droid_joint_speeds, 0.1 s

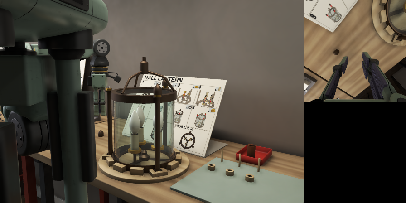R joints -56 113 77 104 64 96 28, 679 -7 137, -1 0 -100, -98 -17 1, 39. Torso joints 608. Base. Camera -378 -348 367, 98 12 -18, 12 -99 0

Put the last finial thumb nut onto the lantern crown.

[0.23, -0.36, 0.34, -0.50, 0.37, -0.10, -1.24, 0.68, -0.012, 0.000, 0.000, 0.00]
